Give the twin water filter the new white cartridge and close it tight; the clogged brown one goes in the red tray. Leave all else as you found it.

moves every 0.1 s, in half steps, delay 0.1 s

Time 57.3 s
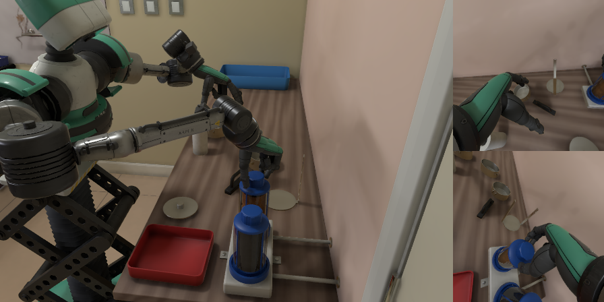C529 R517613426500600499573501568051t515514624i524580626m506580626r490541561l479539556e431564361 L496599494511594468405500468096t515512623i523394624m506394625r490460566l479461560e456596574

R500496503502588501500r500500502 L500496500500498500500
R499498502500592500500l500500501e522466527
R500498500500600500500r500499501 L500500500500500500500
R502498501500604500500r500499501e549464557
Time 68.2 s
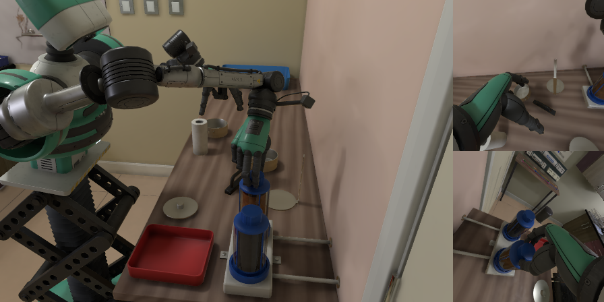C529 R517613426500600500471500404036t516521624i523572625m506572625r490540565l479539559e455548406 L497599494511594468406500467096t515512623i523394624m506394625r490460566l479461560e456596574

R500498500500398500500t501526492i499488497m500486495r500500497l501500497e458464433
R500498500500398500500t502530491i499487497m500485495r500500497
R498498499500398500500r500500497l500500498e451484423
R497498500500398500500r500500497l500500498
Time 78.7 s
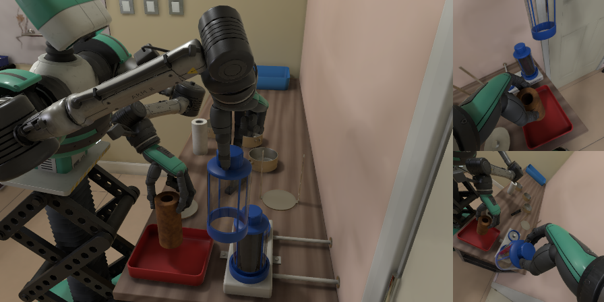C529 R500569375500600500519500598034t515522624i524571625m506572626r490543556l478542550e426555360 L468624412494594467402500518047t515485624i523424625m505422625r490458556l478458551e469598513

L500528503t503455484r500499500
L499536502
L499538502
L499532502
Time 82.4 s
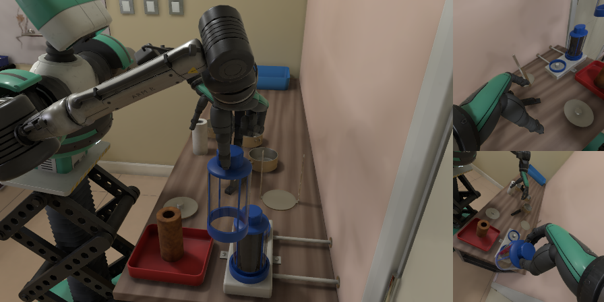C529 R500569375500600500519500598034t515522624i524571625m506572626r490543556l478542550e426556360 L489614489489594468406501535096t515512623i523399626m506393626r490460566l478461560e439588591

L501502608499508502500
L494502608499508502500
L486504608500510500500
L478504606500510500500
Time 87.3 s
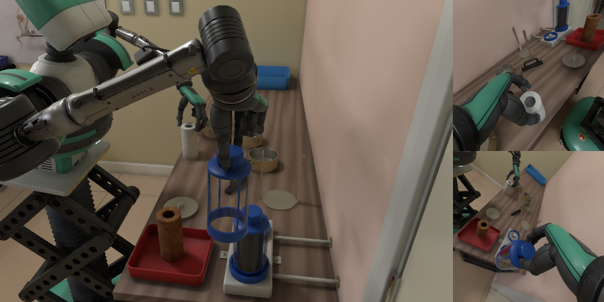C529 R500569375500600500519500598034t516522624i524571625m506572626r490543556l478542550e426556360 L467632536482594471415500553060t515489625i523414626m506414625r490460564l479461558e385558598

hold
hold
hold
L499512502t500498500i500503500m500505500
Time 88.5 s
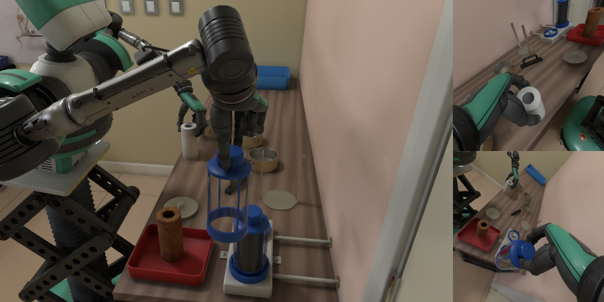C529 R500569375500600500519500598034t516522624i524571625m506572626r490543556l478542550e426556360 L467637536482594471415500553059t515493625i524418626m506421626r490460566l479461560e388559599

Lt500497500i500505500m500506500
Lt500497500i500505500m500500499
Lt500502500i500506500
Li500506500
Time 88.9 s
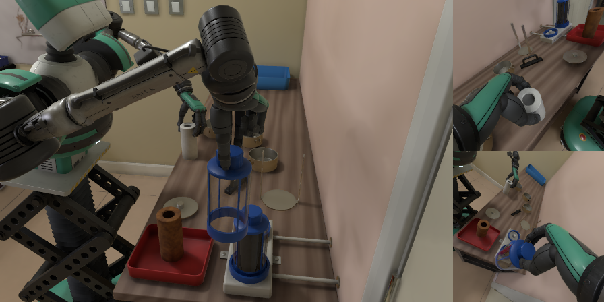C529 R500569375500600500519500598034t516522624i524571625m506572626r490543556l478542550e426556360 L467637536483594471415500553053t515491625i524424626m506423625r490460566l479461560e388559599

Lt500500499i500501500
Lt501482498i499508498m500508498r500500498l500500499
Lt502464494i498515496m500516496r500500497l500500497
Lt504454488i498523493m499521493l501500497
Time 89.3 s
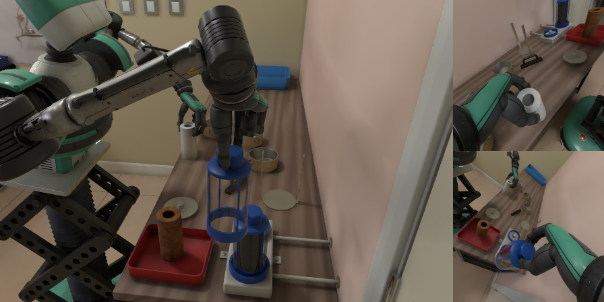C529 R500569375500600500519500598034t516522624i524571625m506572626r490543556l478542550e426556360 L467637536482594471415500553049t515490624i524427625m506425624r490460565l479461559e388559599

Lt504456488r500500497
Lt504454486i497526492m499523492r500500497l501499497
hold
L500496500r500500497l500500498
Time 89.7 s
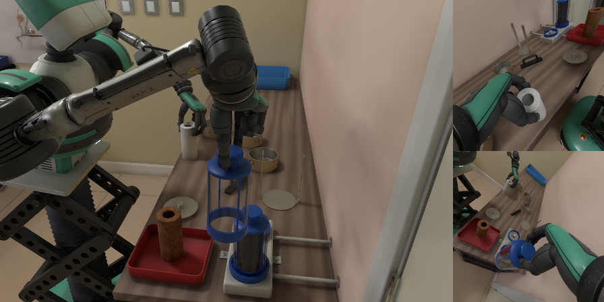C529 R500569375500600500519500598034t516522624i524571625m506572626r490543556l478542550e426556360 L467637536483594471415500553047t515489625i524428625m506426624r490460561l479460555e388559599

L500482500i497525492r500500497l500500498
L498464499
L497442500
L500426500r500499498l500499498
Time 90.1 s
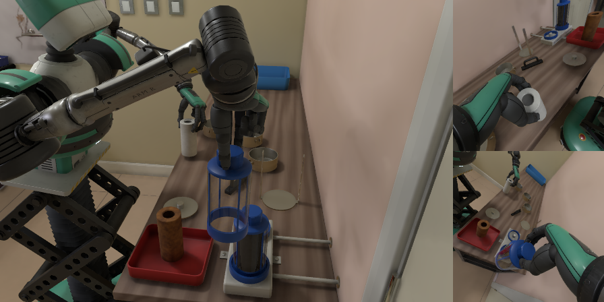C529 R500569375500600500519500598034t516522624i524571625m506572626r490543556l478542550e426556360 L467632536482594471415500552047t515489625i525428625m506426625r490460558l479460553e386558599

L507418490
L517422480500496503500
L537448458500488503500r499499499l500499499
L555474434500478500500
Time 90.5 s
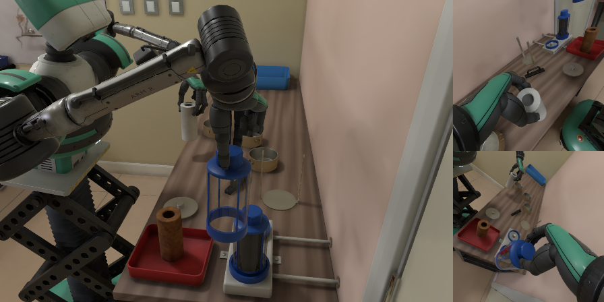C529 R500569375500600500519500598034t516522624i524571625m506572626r490543556l478542550e426556360 L470615533483594471414500550047t515489625i525428625m506426625r491459557l479459551e383557598

L558490416500476500500
L554496408500476500500r500498499
L551498406498476499500
L550498405500476497500
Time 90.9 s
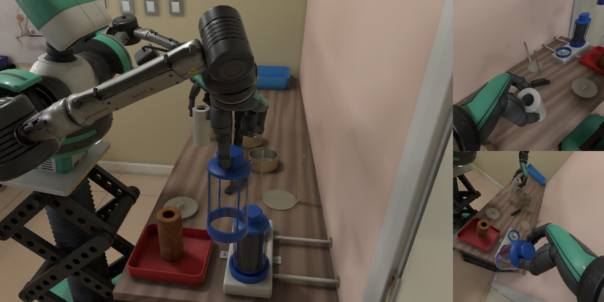C529 R500569375500600500519500598034t516522624i524571625m506572626r490543556l478542550e426556360 L482613515487594469406499535047t515489625i525428625m506426625r490457556l478458551e404563601

L548498403500478497500e648642454
L546496402500480497500
L542496399501482498500
L538498396501484498500
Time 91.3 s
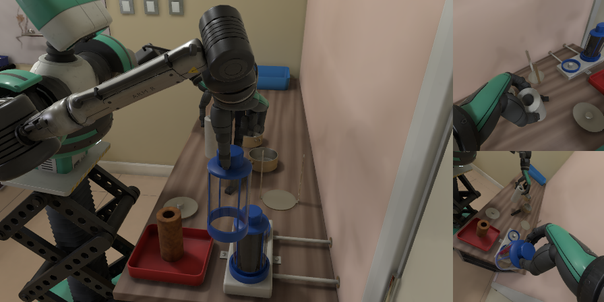C529 R501569375500600500519500598034t516522624i524571625m506572626r490543556l478542550e426556360 L493613494493594466402500519047t515489625i525428625m506426625r490457555l478458551e435591593

L537498398501486498500
L537498398501486498500
L536500397501486498500
L534500398501486498500
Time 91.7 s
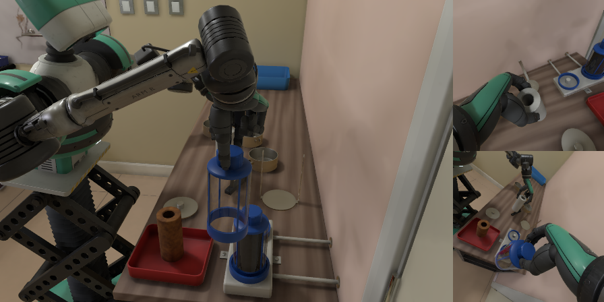C529 R500569375500600500519500598034t516522624i524571625m506572626r490543556l478542550e426556360 L502612472497594466400499508047t515489625i525428625m506426625r490457555l478458551e457601570

L534500398501488498500e548492396
L534500398501488498500e540484397
L533498397501488498500
L532500399501488498500
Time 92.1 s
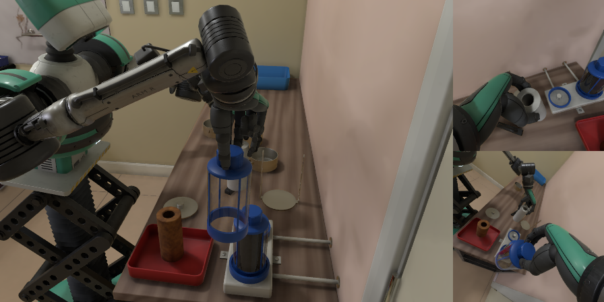C529 R500569375500600500519500598034t516522624i524571625m506572626r490543556l478542550e426555360 L510612450500594466400499498047t515489625i525428625m506426625r490457555l478458551e468600547

L531502403500486497500
L528508411500486497500
L521522433501490498500
L511534458501494498500
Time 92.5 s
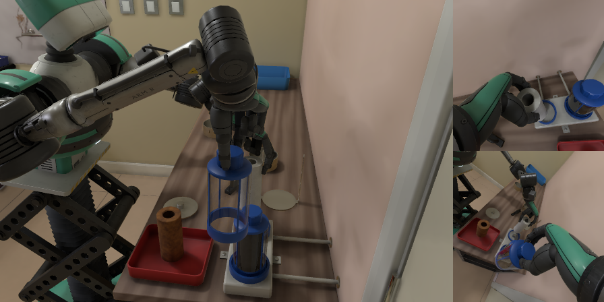C529 R500569375500600500519500598034t516522624i524571625m506572626r490543556l478542550e426556360 L517613430503594466401499488047t515489625i525428625m506426625r490457555l478458551e472597525

L506538482e497506488
L504532495
L500518500
L500506500498500499500
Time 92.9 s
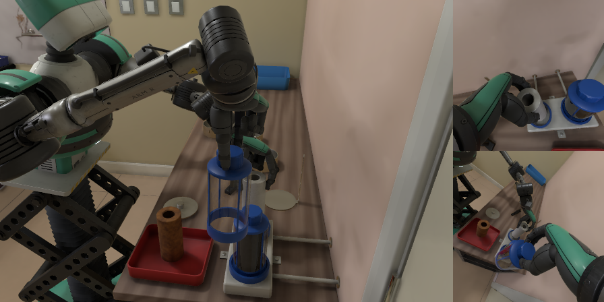C529 R500569375500600500519500598034t516522624i524571625m506572626r490543556l478542550e426556360 L518620427505594467401500486047t515489625i525428625m506426625r490457555l478458551e471598519

hold
hold
L499498502502500501500
L500502500503500502500
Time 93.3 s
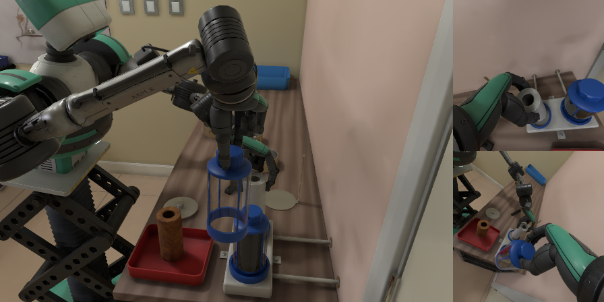C529 R500569375500600500519500598034t516522624i524571625m506572626r490543556l478542550e426556360 L519621426505594466401500486047t515489625i525428625m506426625r490457555l478458551e471599520

L501508498504500505500
L500510500
L500510500
L500510500
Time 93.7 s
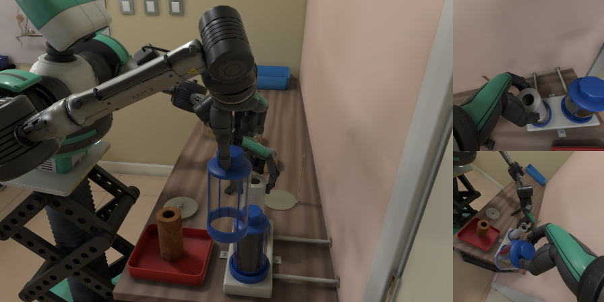C529 R500569375500600500519500598034t516522624i524571625m506572626r490543556l478542550e426556360 L519623426502595468401498486047t515489625i525428625m506426625r490457555l478458551e470599518

L500510500
L499510502
L499510502
L499510502
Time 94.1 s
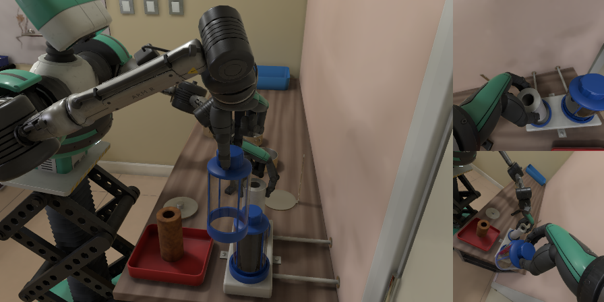C529 R500569375500600500519500598034t516522624i524571625m506572626r490543556l478542550e426556360 L519625426502595468401498486047t515489625i525428625m506426625r490457555l478458551e470600519

L500510500
L500512500
L499516502
L499520502
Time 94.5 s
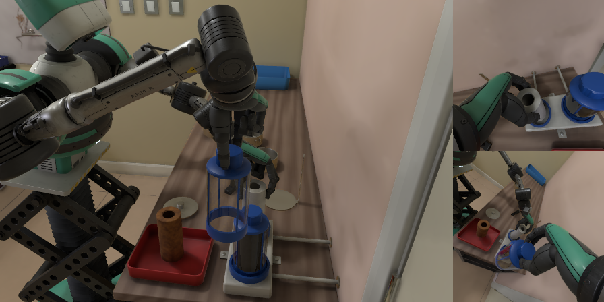C529 R500569375500600500519500598034t516522624i524571625m506572626r490543556l478542550e426556360 L519626426503595467401498486047t516489625i525428625m506426624r490457555l478458551e470600519

L500520500
L498520499
L498518499
L497518500
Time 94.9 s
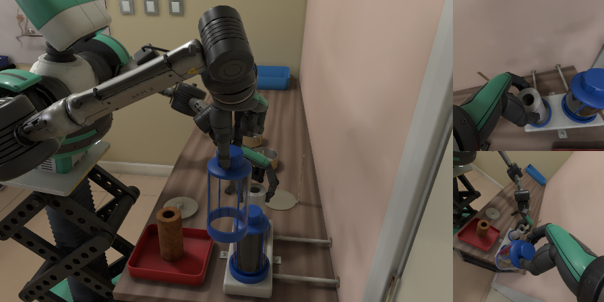C529 R500569375500600500519500598034t516522624i524571625m506572626r490543556l478542550e426556360 L519629426503595468401498486047t516489625i525428625m506426624r490457555l478458551e469602519

L499520502
L499524502
L499528502
L499534502
